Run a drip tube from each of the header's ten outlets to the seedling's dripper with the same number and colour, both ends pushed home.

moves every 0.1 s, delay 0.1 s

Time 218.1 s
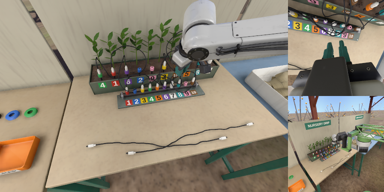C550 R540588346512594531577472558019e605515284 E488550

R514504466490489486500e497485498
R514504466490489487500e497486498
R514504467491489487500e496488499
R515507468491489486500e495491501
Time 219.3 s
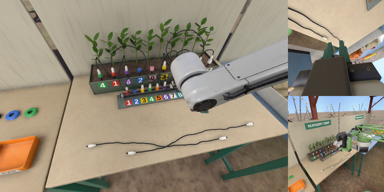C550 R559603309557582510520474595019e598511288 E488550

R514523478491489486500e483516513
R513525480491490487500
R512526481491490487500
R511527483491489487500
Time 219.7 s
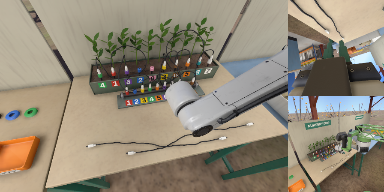C550 R565613300570570510500485599019e591520293 E488550

R510526484491489487500
R508522486493491490500
R506515490495494493500
R504508494497497496500
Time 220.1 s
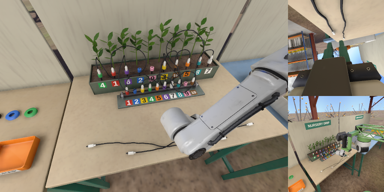C550 R569623294579559514485498599019e584530296 E488550

R501503498
hold
hold
R509503501
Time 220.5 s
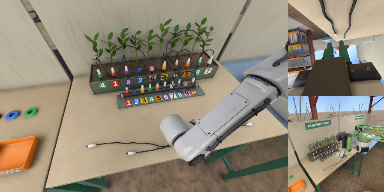C550 R570624293581558514483500599019e583531297 E488550

R519507503500499500500
R528511505
R532513506500498500500e529509488
R529515505e535520483
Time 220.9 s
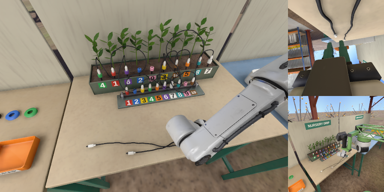C550 R578628295581557515482500598019e591532293 E488550

R522515503e533524482
R513513502e522522486
R507510501e512517491
Re505509496
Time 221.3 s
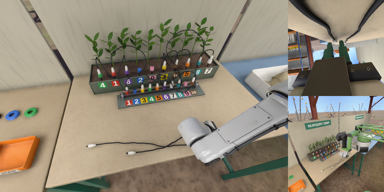C550 R586634296580557515481500598019e601541288 E488550

R500502500
hold
hold
R500500500500500500481
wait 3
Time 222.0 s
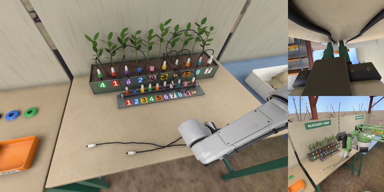C550 R587634296581557516481500598019e602542287 E488550

hold
hold
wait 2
R500498499
R500494500
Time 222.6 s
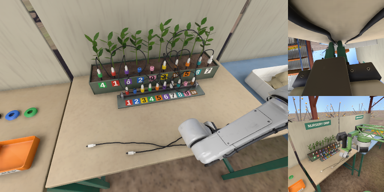C550 R587634296580557516481500598011e602541287 E488550

R500486502502501502500
R499479504503503505500
R497475507505506507500
R496474510507509510500
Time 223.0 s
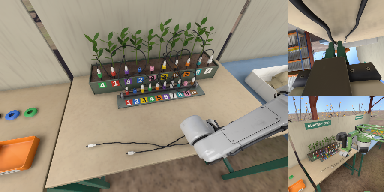C550 R586626298577562515485495599011e606535285 E488550

R495473512508511512500
R495473513508511513500
R494473514509511513500
R495473514509511513500
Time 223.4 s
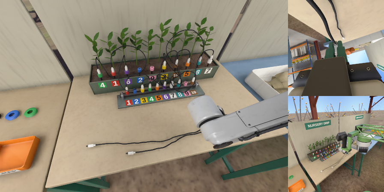C550 R584617303569572511501484599011e614526278 E488550

R495473514509511513500
R494474514509511513500e514483483
R493477516509511513500
R491481519509511513500
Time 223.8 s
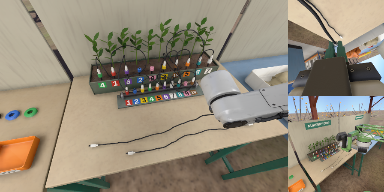C550 R582606309556582512521473594011e621519271 E488550

R490486522508511513500
R489490525508511513500
R488493527509511513500
R487494528509511513500
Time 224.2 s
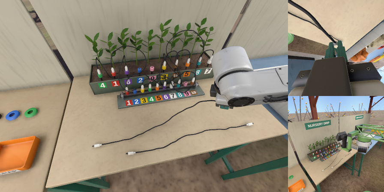C550 R577600320539591515544467584011e623521268 E488550

R487494528509511513500e502509499
R487493528509511513500e502507499
R487493527509511513500
R487493528509511513500
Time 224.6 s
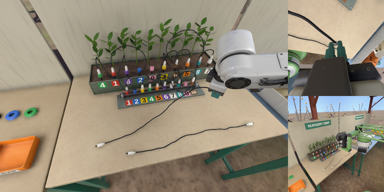C550 R571597332525595521563468571011e624525268 E488550

R488494528510511513500
R488494528510511513500
R489499527509510513500
R489506526509510513500e499522501
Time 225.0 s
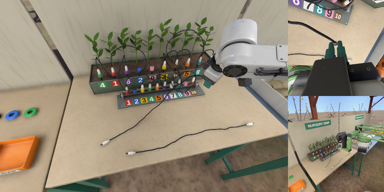C550 R566595343511595531579473556011e624532269 E488550

R491515525509511513500e501528497
R493523523509511513500e500535496
R493528522509511513500e499540495
R493528523510511513500e497541494
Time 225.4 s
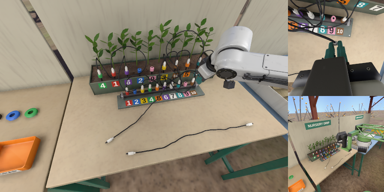C550 R563604353499591542590483539011e623546268 E488550

R494527523509511513500
R494525523508510512500
R494519523507508510500
R494513523506506507500
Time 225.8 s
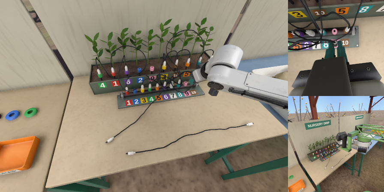C550 R560614363490585552597496525011e620561267 E488550

R496507519504504505500
R497503514502503503500
R498500508
R499500503
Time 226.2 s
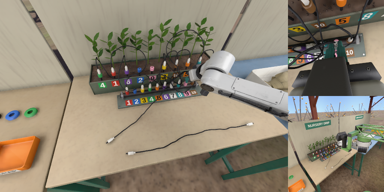C550 R559616370489582556598500520011e616565268 E488550

R500500500501500500500e501498500
hold
hold
hold
